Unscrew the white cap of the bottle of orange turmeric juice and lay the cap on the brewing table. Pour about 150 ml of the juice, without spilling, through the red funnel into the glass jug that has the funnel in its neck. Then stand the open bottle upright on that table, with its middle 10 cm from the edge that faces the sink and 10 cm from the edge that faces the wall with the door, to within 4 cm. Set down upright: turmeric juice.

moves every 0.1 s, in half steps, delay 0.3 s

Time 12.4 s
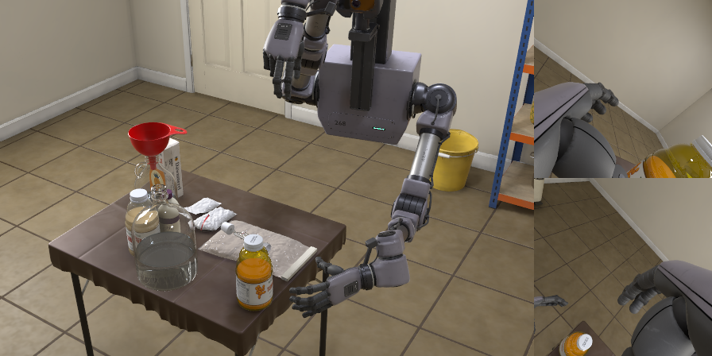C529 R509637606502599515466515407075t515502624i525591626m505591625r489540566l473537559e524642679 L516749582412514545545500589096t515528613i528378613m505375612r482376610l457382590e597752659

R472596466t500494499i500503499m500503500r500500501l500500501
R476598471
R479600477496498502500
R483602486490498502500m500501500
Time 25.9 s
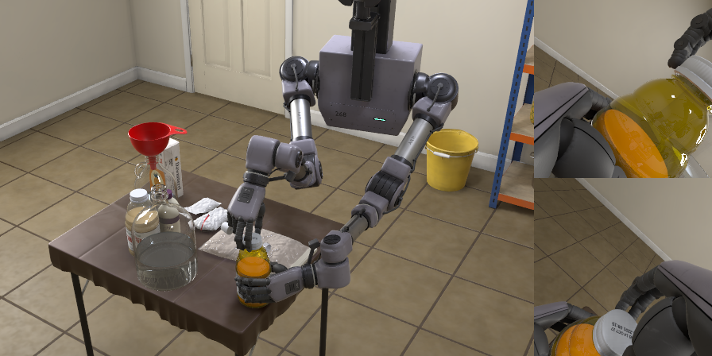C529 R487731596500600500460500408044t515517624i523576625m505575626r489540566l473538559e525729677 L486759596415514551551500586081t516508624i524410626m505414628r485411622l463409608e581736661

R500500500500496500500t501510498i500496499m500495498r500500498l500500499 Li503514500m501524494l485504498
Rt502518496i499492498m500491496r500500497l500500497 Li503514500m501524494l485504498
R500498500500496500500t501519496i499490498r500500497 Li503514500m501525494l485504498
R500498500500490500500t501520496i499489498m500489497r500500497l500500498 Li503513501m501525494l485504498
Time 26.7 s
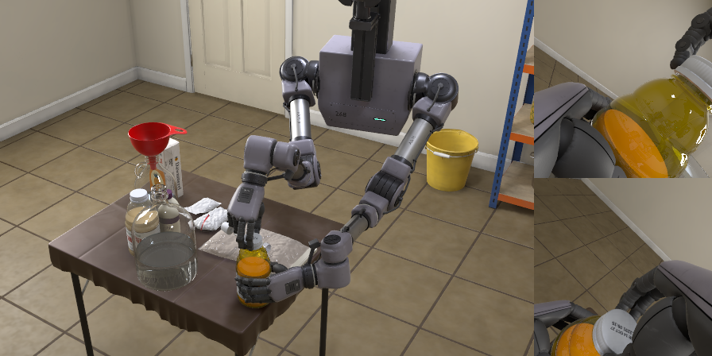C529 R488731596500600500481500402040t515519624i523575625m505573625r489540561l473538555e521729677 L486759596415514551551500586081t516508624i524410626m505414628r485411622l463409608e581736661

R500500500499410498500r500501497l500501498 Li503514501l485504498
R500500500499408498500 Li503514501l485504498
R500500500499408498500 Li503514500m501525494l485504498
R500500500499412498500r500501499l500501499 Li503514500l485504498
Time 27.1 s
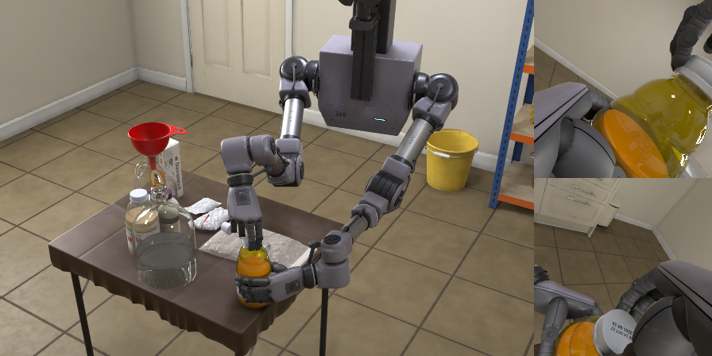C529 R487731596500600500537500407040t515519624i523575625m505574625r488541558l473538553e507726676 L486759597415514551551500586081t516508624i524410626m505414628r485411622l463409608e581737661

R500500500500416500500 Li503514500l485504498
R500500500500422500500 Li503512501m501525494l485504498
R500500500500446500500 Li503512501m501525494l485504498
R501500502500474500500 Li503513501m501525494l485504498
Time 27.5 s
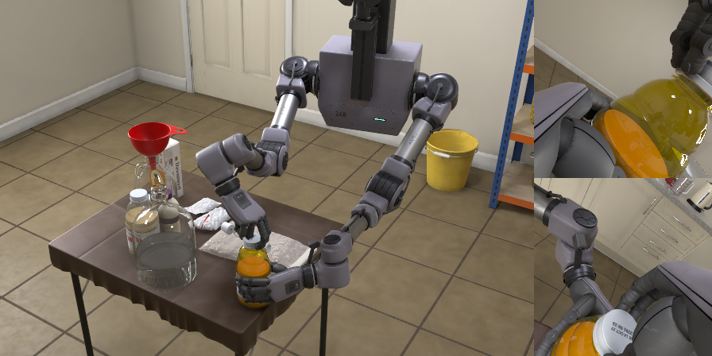C529 R487731595500600500586500450040t515519624i523575625m505573625r488542556l472539552e497711672 L485759597415514551551500586081t516508624i524411626m505414628r485411622l463409608e581737661

R501500502 Li503513501l485504498
Li503513501l485504498
Rt501519496r500501500l500501499 Li503514501r500502500l485504498
R500500500500502500500t500509499i500495500m500495499 Li503514500m501525494l485504498
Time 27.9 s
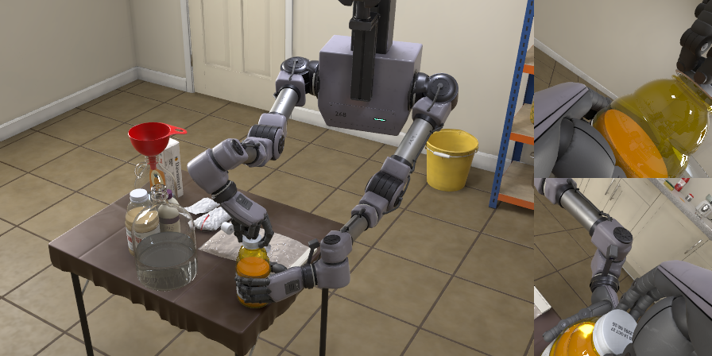C529 R488731596501600500596499473040t515519624i523575625m505573625r488542556l472539552e496700669 L485759597415514551551501586081t516508624i524410626m505414628r485411622l463409608e581737661

R500500500500504500500t500499500i500501500m500500501r500499500l500499500 Li503514500m501525494l485504498
Rm500501500r500499500l500499501 Li503513500m501525494l485504498
R500500500501502502500i500501500 Li503512501m501525494l485504498
R500500500501504502500t501500500i500501500m500501499 Li503512501m501525494l485504498
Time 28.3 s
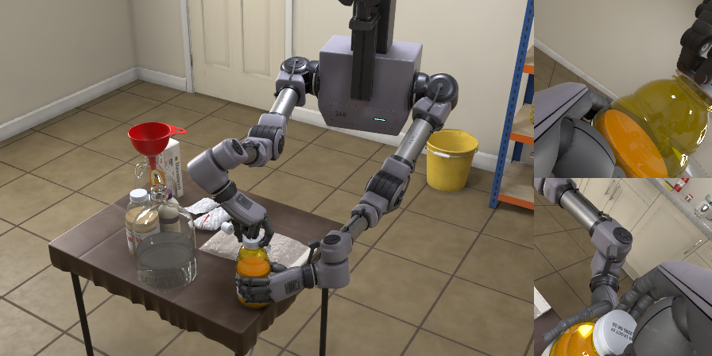C529 R488731596501600500596499471042t514518624i523575625m505574626r488543556l472540551e496701669 L485759597415514551551501586081t516508624i524411626m505414628r485411622l463409608e581737661

R500500500500504500500t501499500i500502500m500501500 Li503513501m501525494l485504498
R500500500500524500500t501496500i500503500m500504500 Li503513501m501525494l485504498
R499500498500558500500 Li503514501l485504498
R502500499500580500500t500498500i500501500 Li503514501l485504498
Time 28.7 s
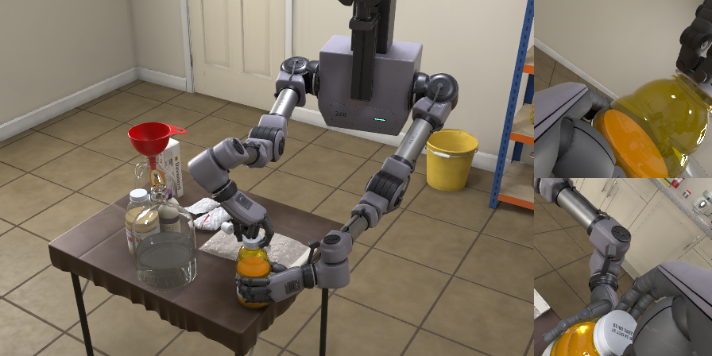C529 R487731596500600500595500469045t515516624i523577625m505576625r488542556l472539552e496702669 L485759597415514551551500586081t516508624i524410626m505414628r485411622l463409608e581736661

R503500501500586500500r500499504l500499503 Li503514500m501525494l485504498
R502500499500588500500r500499505l500499505 Li503514500m501525494l485504498
R502500499500590500500t500501500r500500506l500499505 Li503514501l485504498
R502500499500590500500r500499506l500499504 Li503513501m501525494l485504498
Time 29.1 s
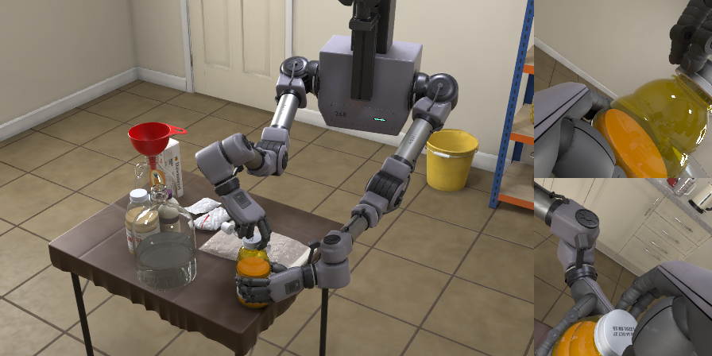C529 R487731596500600500561500421051t515513624i523579625m505579625r488541558l473539554e501720674 L485759597415514551551500586081t516508624i524411626m505414628r485411622l463409608e581736661

R502500499500588500500l500499503 Li503513501m501525494l485504498
R501500497500590500500r500499503 Li503514500m501525494l485504498
R501500497501590502500 Li503514500m501525494l485504498
R502498499501570502500 Li503513501l485504498
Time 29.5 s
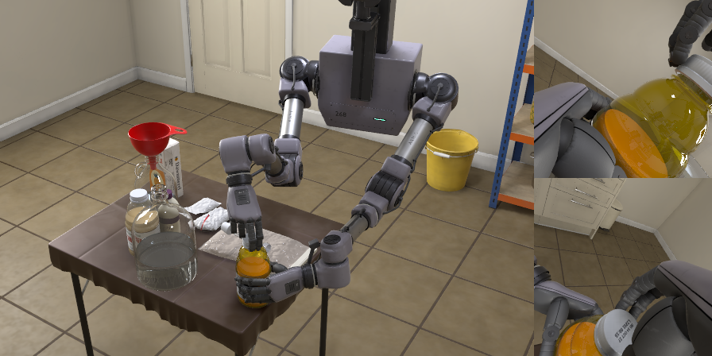C529 R487731596501600500507500400050t515514624i523579625m505579625r489540565l473537558e514729677 L485759596415514551552500586081t516508624i524410626m505414628r485411622l463409608e581736661

R502500499501534502500 Li503512501m501525494l485504498
Li503513501m501525494l485504498
Li503514500m501525494l485504498
Li503514500m501525494l485504498
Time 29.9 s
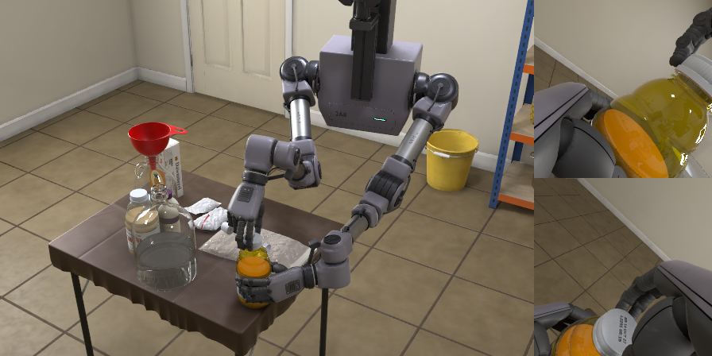C529 R488731596501600499459499409050t515514624i523579625m505579625r489540566l473537559e525729677 L486759596415514551551500586081t516508624i524410626m505413628r485411622l463409608e581736661

Rt500504500i500497500m500496500 Li503513501m501525494l485504498
R500500500502498499500t500507500i499493500m500493500 Li503512501m501525494l485504498
R500500500502496499500t500510500i499490500m500490500 Li503513501m501525494l485504498
R499500498500496500500t500504500i500501500m500498500 Li503514501l485504498
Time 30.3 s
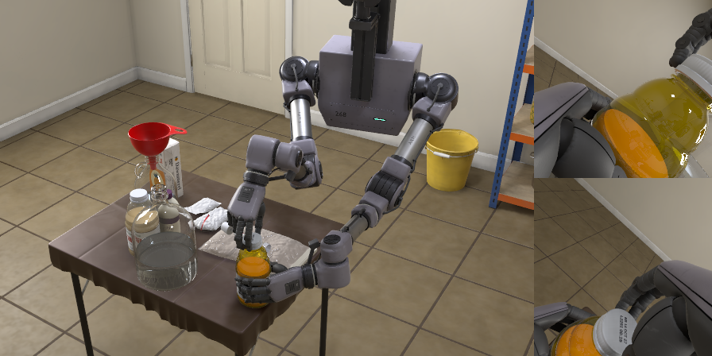C529 R487731596500600499459499409049t515515624i523578625m505579625r489540566l473537559e525729677 L486759596415514551551500586080t516508624i524411626m505413628r485411622l463409608e581736661

R500500500500496500500t500506499i500498500m500498499 Li503514501l485504498
R500500500500496500500t501514497i500494498m500495497r500500497l500500498 Li503514500m501525494l485504498
Rt501518496i499490498m500491497 Li503514500m501525494l485504498
R500500500500498500500t501519496i499489498m500490497r500500497l500500497 Li503514500m501525494l485504498
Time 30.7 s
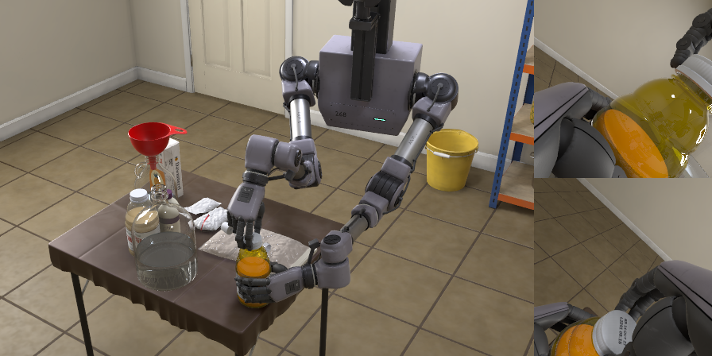C529 R487731596500600500461500408042t515519625i523577626m505575626r489540566l473537559e524729677 L486759596415514551551500586081t516508624i524410626m505413628r485411622l463409608e581736661

R500498500500478500500r500500497 Li503513501m501525494l485504498
R500498500500442500500l500500498 Li503512501m501525494l485504498
R499498498500418500500r500500497l500500498 Li503513501m501525494l485504498
R500498500500412500500 Li503513501m501525494l485504498
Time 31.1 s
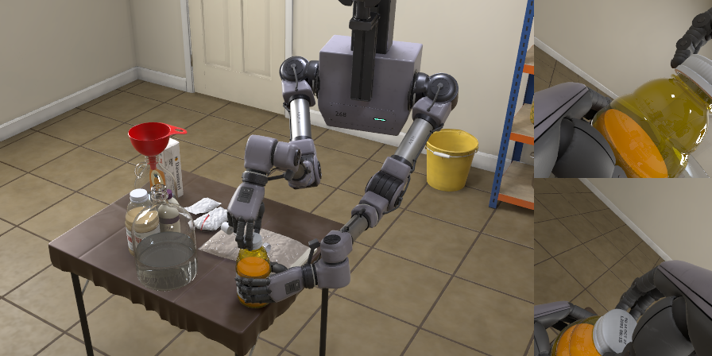C529 R488731596500600500474500403040t515520624i523576625m505574625r489540561l473537556e523729677 L486759596415514551551500586081t516508624i524410626m505413628r485411622l463409608e581736661

R500498500499408498500r500501497l500501498 Li503514501l485504498
R500500500499408498500 Lt498464503i503514501l485504498
R500500500499408498500 Li503514500m501525494l485504498
R500500500499408498500r500501498l500501498 Li503514500m501525494l485504498
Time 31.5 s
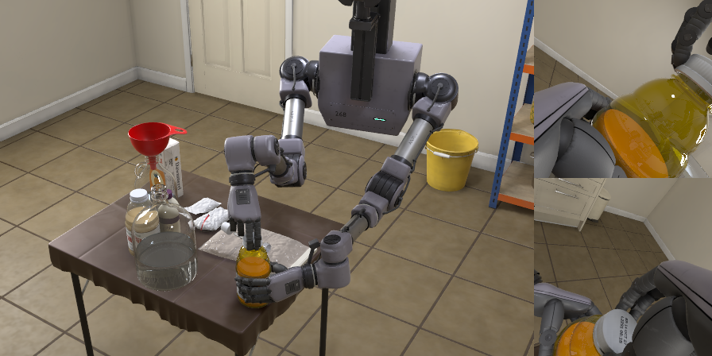C529 R487731596500600501529501404040t515520624i523576625m505574625r489540559l473538554e509726676 L486759597415514551551500586081t516508624i524410626m505414628r485411622l463409608e581737661

R500500500499412498500 Li503513501m501525494l485504498
R500500500499420498500 Li503512501m501525494l485504498
R500500500500432500500r500501500l500501499 Li503513501m501525494l485504498
R500500500500460500500 Lt499464503i503514501m501525494l485504498
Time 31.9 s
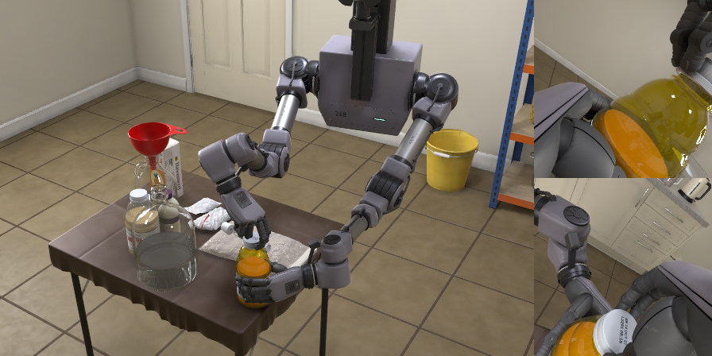C529 R487731595500600500582500443040t515520624i523576625m505574625r488542556l473539552e498713672 L485759597415514551551500586081t516508624i524411626m505414628r485411622l463409608e581737661

R501500502500486500500t501516497i499492499m500493498r500501500 Li503514501m501525494l485504498
Rt501514497i499493499m500494498 Li503514500m501525494l485504498
Rt501516497i499492499m500493498 Li503514500m501525494l485504498
Rt501512498i500494499m500495499 Li503513500m501525494l485504498
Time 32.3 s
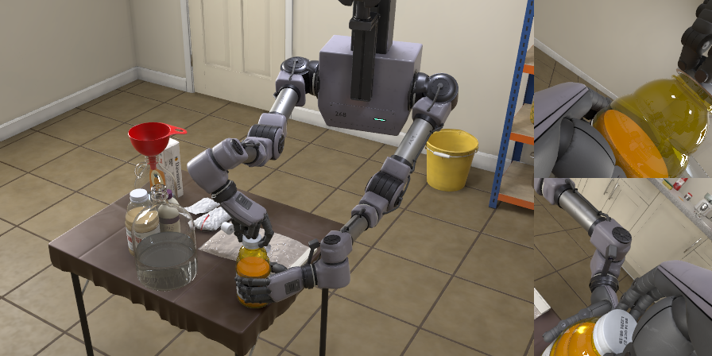C529 R487731595501600500596499472040t515520624i523575625m505574625r488543556l472540551e496700669 L485759596415514551551501586081t515508624i524410626m505414628r485411622l463409608e581737661

Rt500504500i500498500m500498500 Li503512501m501525494l485504498
R500500500500502500500t500499500i500501500m500501500 Li503512501m501525494l485504498
R500500500500504500500 Li503513501m501525494l485504498
Ri500501500m500501500 Li503513501m501525494l485504498
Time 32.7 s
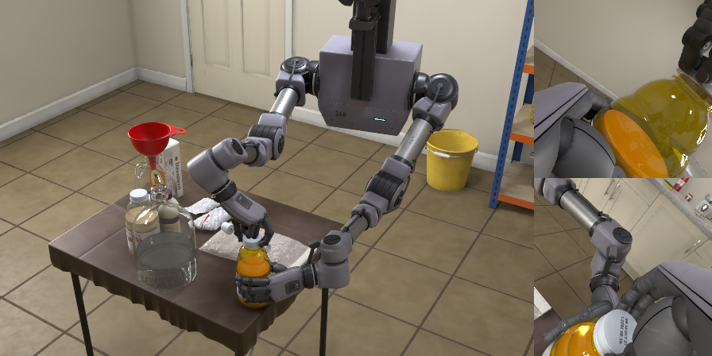C529 R487731596501600500596499472041t514519625i523576625m505574625r488543556l472540551e496700669 L485759597415514551551501586081t515508624i524411626m505414628r485411622l463409608e581737661

R500498500500502500500t501500500i500501500m500501500 Li503513501m501525494l485504498
R501498497500512500500t501497500i500503500m500503500 Li503514501l485504498
R501500497501542502500t501496500i500503500m500504500 Li503514500m501525494l485504498
R500502500501570502500t500497500m500502500r500500501 Li503514500m501525494l485504498
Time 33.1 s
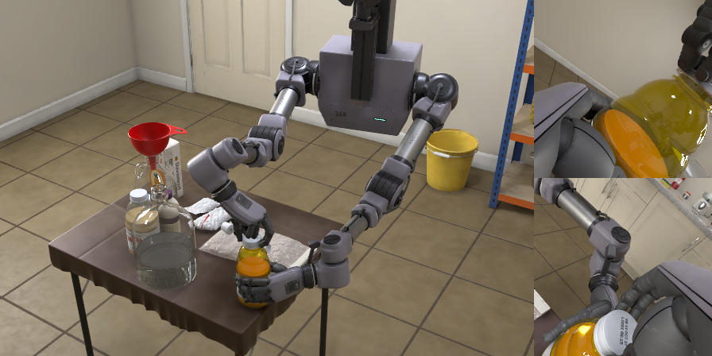C529 R487730596501600500595499470044t514517625i523577625m505576625r488543556l472540551e496701669 L485759597415514551551500586081t516508624i524410626m505414628r485411622l463409608e581736661

R501502502500586500500i500500501r500498505l500499504 Li503514501l485504498
R503500501499588498500i500499500r500497506 Li503513501m501525494l485504498
R502500499500590500500r500498507l500499505 Li503513501m501525494l485504498
R500500500500590500500r500499505l500499504 Li503514501l485504498
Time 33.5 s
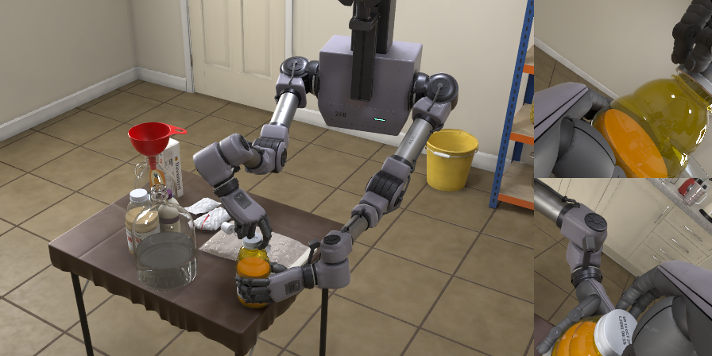C529 R487730596500600500567500426051t515514625i523580626m505579625r488541559l473539553e499717674 L486759597415514551551500586081t516508624i524410626m505414628r485411622l463409608e581736661

R502500499500590500500t500501500l500499504 Li503514501l485504498
R502500499501588502500r500500502 Li503514501l485504498
R501500497501590502500 Li503514500m501525494l485504498
R501498497501584502500l500500501 Li503514500m501525494l485504498
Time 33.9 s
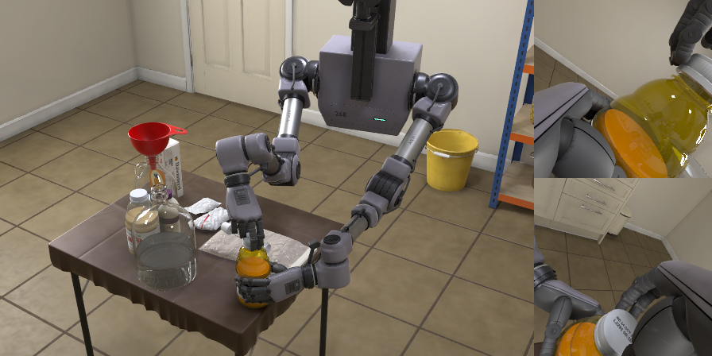C529 R487731596501600500515500401050t515514625i523579625m505579625r489540565l473538558e512728677 L486759596415514551552500586081t516508624i524410626m505414628r485411622l463409608e581736661

R501498497501552502500 Li503514501l485504498
Li503513501m501525494l485504498
Li503513501m501525494l485504498
Li503514501l485504498
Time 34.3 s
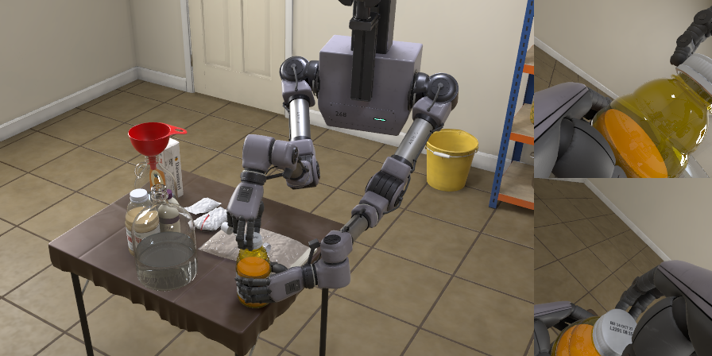C529 R488730596501600499460499408050t515514625i523579625m505579625r489540566l473538559e524729677 L486759596415514551551500586081t516508624i524410626m505414628r485411622l463409608e581736661

Rt500502500i500498500m500498500 Li503514501l485504498
Rt500505500i500495500m500495500 Li503514500m501525494l485504498
R500500500t500508500i499492500m500492500 Li503514500m501525494l485504498
R500500500500498500500t500510500m500490500 Li503514501l485504498
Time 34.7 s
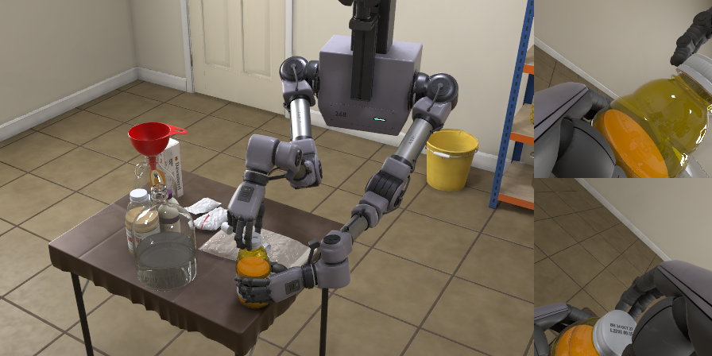C529 R487730595500600500460500409049t515515625i523578625m505579625r489540566l473538560e524729677 L486759596415514551551500586081t516508624i524410626m505414628r485411622l463409608e581736661

R500500500500496500500t500503500i500499500m500499500 Li503512501m501525494l485504498
R500500500502496499500t501511498i500496499m500497498r500500498l500500498 Li503513501m501525494l485504498
R500500500502496499500t501518496i499492498m500493497r500500497 Li503514501l485504498
R500500500500496500500t501514497i499492499m500494498r500500497l500500497 Li503514501l485504498
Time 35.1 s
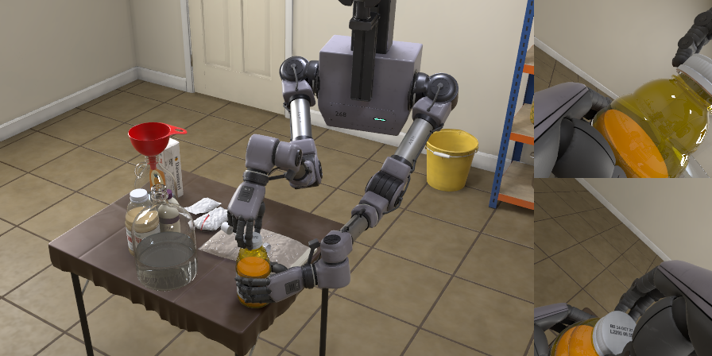C529 R487730595500600500461500408042t515518625i523575626m505574626r489540566l473538560e524729677 L486759597415514551551500586081t516508624i524410626m505414628r485411622l463409608e581736661

R500500500498490501500r500500497 Li503514500m501525494l485504498
R500500500500462500500t500515497i499491499m500492498r500500497l500500498 Li503514500m501525494l485504498
R500500500500430500500r500500497l500500498 Li503514501l485504498
R497500499500412500500t500517496i499490498r500500497l500500498 Li503513501m501525494l485504498
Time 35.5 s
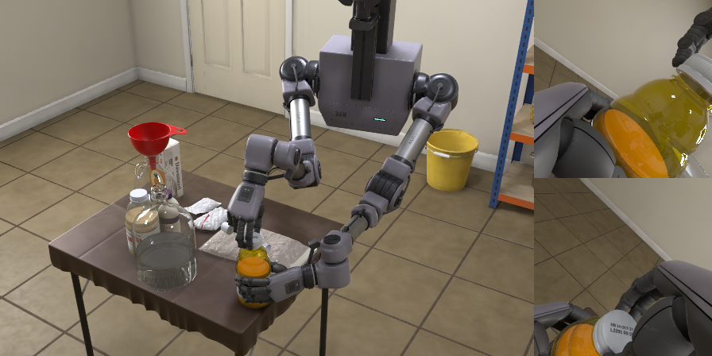C529 R487730596500600500465500406041t516519625i523576626m505574625r489540562l473538557e523729677 L486759596415514551551500586081t516508624i524410626m505414628r485411622l463409608e581736661

R500500500500410500500t501519496i499489498m500491497r500501497l500500498 Li503513501m501525494l485504498
R500500500499410498500l500501498 Li503514501l485504498
R500500500499408498500i499490498r500501498l500501498 Li503514501l485504498
R500500500499410498500r500501498l500501498 Li503514500m501525494l485504498
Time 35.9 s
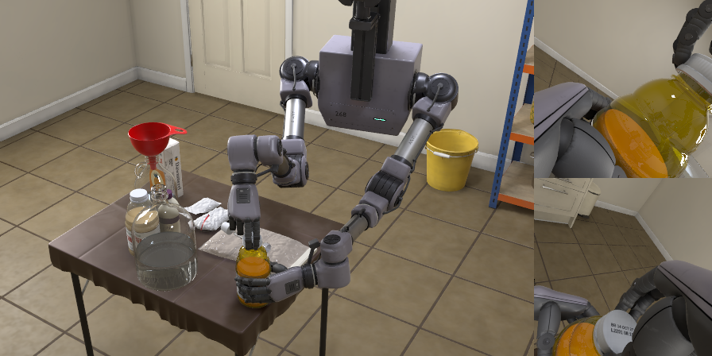C529 R487730596499600500521500402040t515520624i523575625m505574625r489540558l473538554e511727676 L485759596415514551551500586081t516508624i524410626m505414628r485411622l463409608e581736661

R500500500499410498500 Li503514500l485504498
R500500500500418500500 Li503513501l485504498
R500500500500424500500r500501500l500501499 Li503512501m501525494l485504498
R500496500500446500500 Li503513501m501525494l485504498
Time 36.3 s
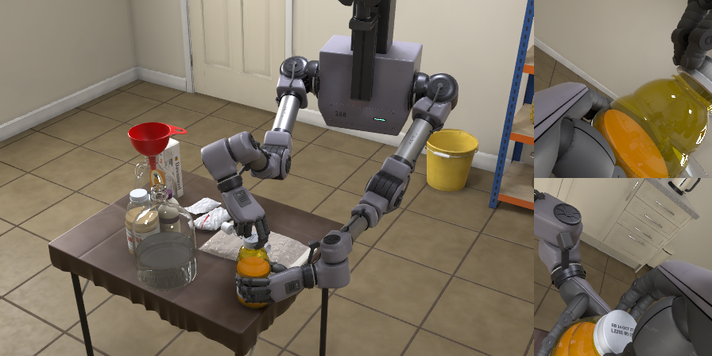C529 R487730595500600500578500437040t515519624i523575625m505574625r488542556l473539552e499716673 L485759597415514551551500586081t516508624i524411626m505414628r485411622l463409608e581737661

R500490500500474500500 Li503514501l485504498
R500490500 Li503514501l485504498
Li503514500m501525494l485504498
R500500500 Li503514500m501525494l485504498
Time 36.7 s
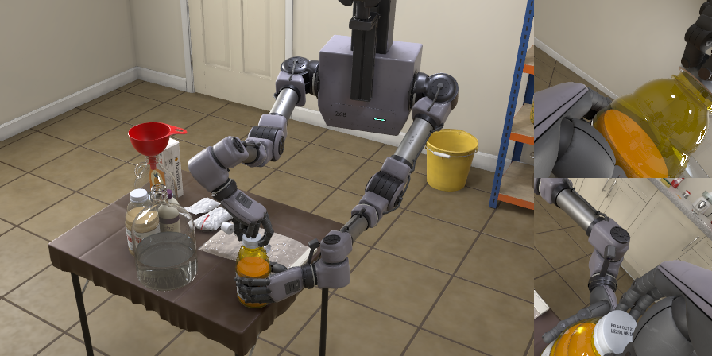C529 R487729596500600500596500473040t514519624i523575625m505574625r488543556l472540551e496700669 L485759596415514551551500586081t516508624i524410626m505414628r485411622l463409608e581736661

Li503514501l485504498
Li503513501m501525494l485504498
R497496499500506500500 Li503513501m501525494l485504498
R493488499500516500500 Li503514501l485504498
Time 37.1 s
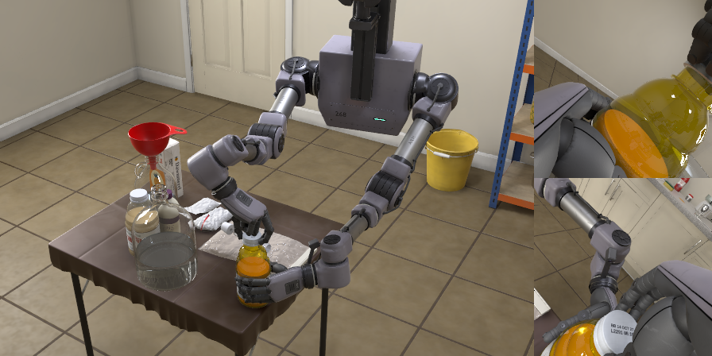C529 R487729596500600500596500472040t514519624i523575625m505574625r488543556l472540551e496699669 L485759596415514551551500586081t516508624i524411626m505414628r485411622l463409608e581736661

R486482498500526500500 Li503514501l485504498
R483478496500532500500 Li503514500m501525494l485504498
R479476496500534500500 Li503514500m501525494l485504498
R475474498500532500500 Li503514500m501525494l485504498
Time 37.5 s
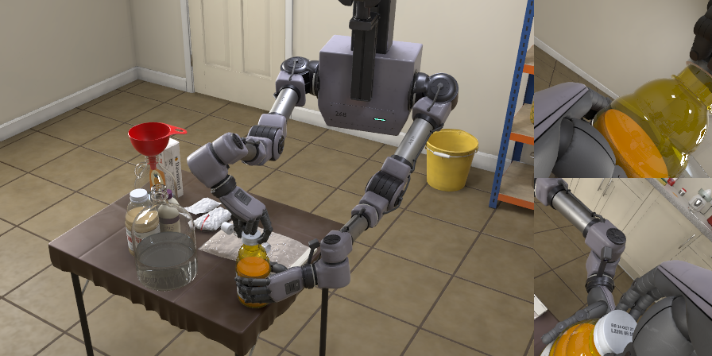C529 R486727595500600500593500462040t514520624i523575625m505574625r488543556l472540551e495702670 L486759596415514551551500586081t516508624i524410626m505414628r485411622l463409608e580736661

R474476496500532500500 L504498498i503513501m501525494l485504498
R479486496500534500500 L507490497i503513501m501525494l484504498
R481496497500536500500 L512478493i503513501m501525494l484504498
R483502496500536500500 L517464490i503514501m501525494l485504498
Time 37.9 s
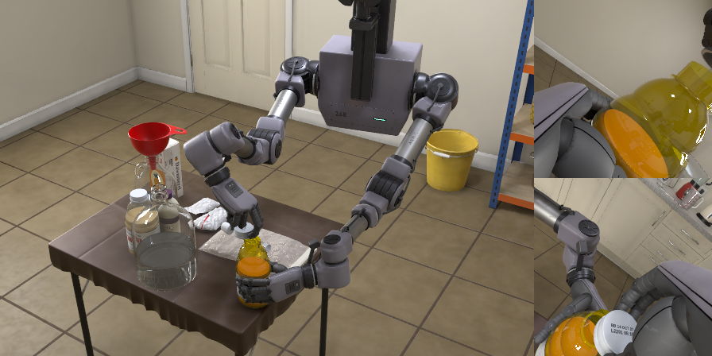C529 R480721595500600500578500438040t514520624i523575625m505574625r488543556l472540551e493705671 L486759596415514551551500586081t516508624i524410626m505413628r485411622l463409608e581737661

R482506495500536500500t503519496m500491498 L526446484i503514501m501525494l485504498
R483510496500534500500 L535434480498500501500i503514501m501525494l484503498
R483520496500536500500 L544424476i503514501m501525494l484503498
R485526496500536500500 L549428476i503514501m501525494l484503498
